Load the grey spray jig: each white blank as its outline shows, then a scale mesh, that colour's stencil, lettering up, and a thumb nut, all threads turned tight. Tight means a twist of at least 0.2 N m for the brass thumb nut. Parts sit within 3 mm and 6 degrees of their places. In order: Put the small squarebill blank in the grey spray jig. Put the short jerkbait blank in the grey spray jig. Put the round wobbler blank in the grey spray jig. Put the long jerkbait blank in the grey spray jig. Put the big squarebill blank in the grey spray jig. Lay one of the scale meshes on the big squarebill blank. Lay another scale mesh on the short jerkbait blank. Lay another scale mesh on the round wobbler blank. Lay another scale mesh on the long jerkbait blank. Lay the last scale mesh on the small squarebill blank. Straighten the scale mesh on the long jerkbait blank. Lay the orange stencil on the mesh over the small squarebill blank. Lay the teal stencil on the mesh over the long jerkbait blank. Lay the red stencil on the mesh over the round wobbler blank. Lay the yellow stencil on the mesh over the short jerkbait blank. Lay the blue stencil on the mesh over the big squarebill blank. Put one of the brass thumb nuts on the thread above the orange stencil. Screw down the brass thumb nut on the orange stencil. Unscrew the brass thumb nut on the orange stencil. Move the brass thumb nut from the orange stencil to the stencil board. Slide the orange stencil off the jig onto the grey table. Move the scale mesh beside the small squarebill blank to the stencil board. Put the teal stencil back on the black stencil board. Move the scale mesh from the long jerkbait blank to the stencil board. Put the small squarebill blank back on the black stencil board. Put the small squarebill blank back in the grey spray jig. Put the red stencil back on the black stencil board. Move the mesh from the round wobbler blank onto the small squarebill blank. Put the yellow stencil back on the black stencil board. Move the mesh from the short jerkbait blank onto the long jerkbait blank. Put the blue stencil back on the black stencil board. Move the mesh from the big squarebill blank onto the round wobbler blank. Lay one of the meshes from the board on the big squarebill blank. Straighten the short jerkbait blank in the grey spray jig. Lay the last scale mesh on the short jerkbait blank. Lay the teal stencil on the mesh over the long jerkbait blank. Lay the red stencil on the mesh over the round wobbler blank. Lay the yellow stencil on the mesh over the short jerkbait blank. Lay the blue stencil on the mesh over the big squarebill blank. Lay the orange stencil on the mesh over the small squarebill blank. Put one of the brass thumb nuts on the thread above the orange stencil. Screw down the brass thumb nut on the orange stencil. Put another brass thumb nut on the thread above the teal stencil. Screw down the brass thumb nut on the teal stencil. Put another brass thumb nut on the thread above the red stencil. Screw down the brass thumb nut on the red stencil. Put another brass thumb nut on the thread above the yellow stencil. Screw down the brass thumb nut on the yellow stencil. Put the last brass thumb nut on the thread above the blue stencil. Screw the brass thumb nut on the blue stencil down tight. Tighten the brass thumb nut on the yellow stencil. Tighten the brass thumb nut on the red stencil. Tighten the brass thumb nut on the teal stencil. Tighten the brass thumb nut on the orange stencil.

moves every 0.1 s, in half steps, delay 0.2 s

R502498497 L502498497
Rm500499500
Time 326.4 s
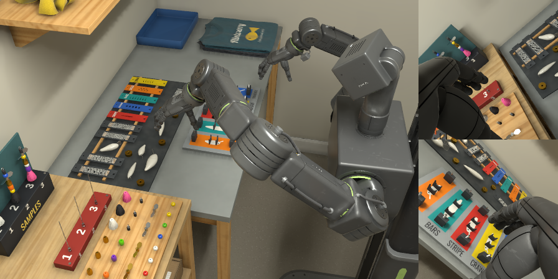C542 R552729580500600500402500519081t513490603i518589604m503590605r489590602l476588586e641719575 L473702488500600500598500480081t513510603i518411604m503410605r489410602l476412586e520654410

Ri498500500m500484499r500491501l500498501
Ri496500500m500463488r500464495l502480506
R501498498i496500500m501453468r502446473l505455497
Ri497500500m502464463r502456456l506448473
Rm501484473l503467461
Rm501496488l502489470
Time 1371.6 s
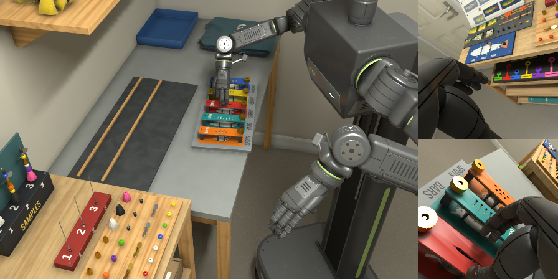C542 R510768601500600498486498401038t512514604i520564605m506565605r492534555l483533550e579701631 L537693400500600500591500543081t513510603i518411604m503410605r489410602l476412586e630668393

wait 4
R503494510
R505490526
R511490560e500468517
R517494592e500464520
R522498623e492454524
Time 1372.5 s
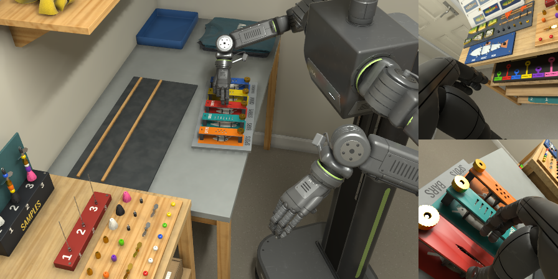C542 R510767604500600498486498401038t512514604i520564605m506565605r492534555l483533550e580699632 L537693400500600500591500542081t513510603i518411604m503410605r489410602l476412586e630668393

R524500639501500498500e485458521
R524500639e475456521
R521500627501502498500e466460520
R516504596e464466516
R511508563e471480509
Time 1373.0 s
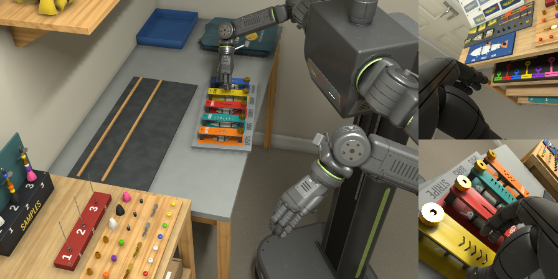C542 R514766630501600497486497401038t512514604i520564605m506565605r492534555l483533550e576690636 L538693400500600500591500543081t513510603i518411604m503410605r489410602l476412586e630668393

R506508532
R502504514
hold
R502500501
hold
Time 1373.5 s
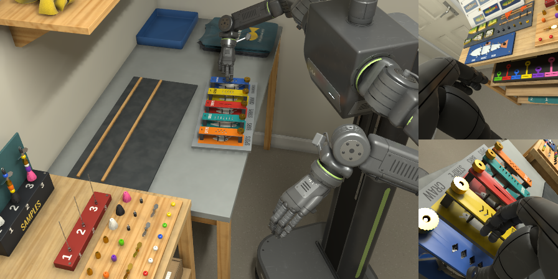C542 R516768641501600498485498401038t512514604i520564605m506565605r492534555l483533550e572688637 L537693400500600500591500543081t513510603i518411604m503410605r489410602l476412586e630668393

hold
R501484498
R501466498t500497500i500504500m500503500
R501438498t500492500i500509500m500508500
R503418500t500486500i500514500m500514500
R502422501t500487500i500513500m500513500
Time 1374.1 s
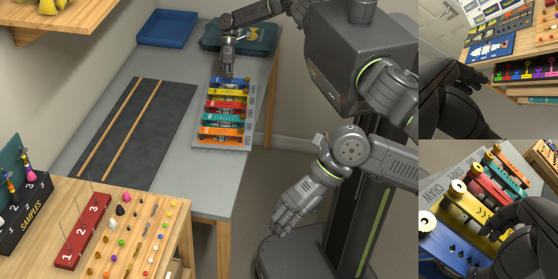C542 R516763641501600498485498401045t512511604i520568605m506568605r492534555l483533550e574685638 L537693400500600500591500543081t513510603i518411604m503410605r489410602l476412586e630668393

R503440500
R500474500e505486504
R500500500
R500510500
hold
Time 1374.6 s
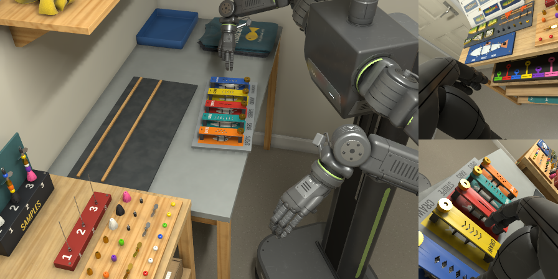C542 R516753641501600498485498401070t512498604i520581605m506581605r492534555l483533550e578681639 L538693400500600500591500543081t513510603i518411604m503410605r489410602l476412586e630668392

hold
hold
R515494493500504500500t500498500i500502500m499502500
R528488486500508500500t500492499i500508499m499508500
R553474475500520500500i500508499m500509500
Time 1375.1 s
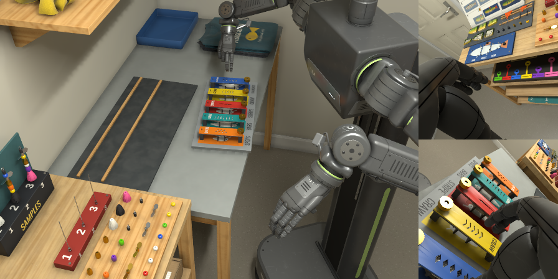C542 R516753641501600498485498401071t512498604i520581605m506581605r492534555l483533550e578681639 L537693400500600500591500543081t513510603i518411604m503410605r489410602l476412586e630668393

R574464467502534501500m500506500e625522465
R591454460502546501500e654538439
R599450456502554501500e659550416
R600450455502554501500e647546402
R592456456503548500500e625538398
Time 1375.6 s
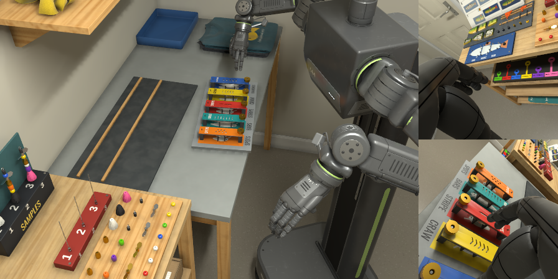C542 R531746634500600499461499408081t512490603i520589604m505589605r492534555l483533550e604686631 L538693400500600500591500543081t513510603i518411604m503410605r489410602l476412586e630668392

R573464464501536498500e589526416
R552476473498524499500e561516438
R528486486e530510465
hold
R503500500
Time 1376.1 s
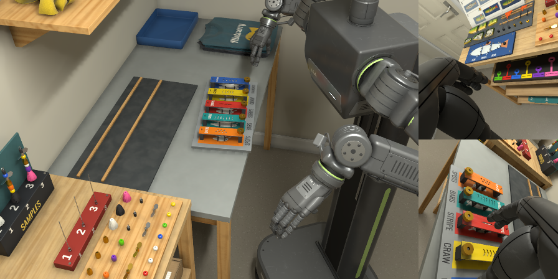C542 R546739627500600500439500421081t512490603i520589604m505589605r492534555l483533550e623692615 L538693400500600500591500543081t513510603i518411604m503410605r489410602l476412586e630668392

R502502501500500500500
hold
R500500500
hold
hold
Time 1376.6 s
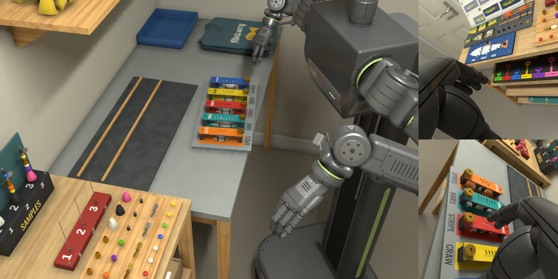C542 R547739627500600500438500421081t512490603i520589604m505589605r492534555l483533550e624692614 L538693400500600500591500543081t513510603i518411604m503410605r489410602l476412586e630668393

hold
hold
hold
hold
hold
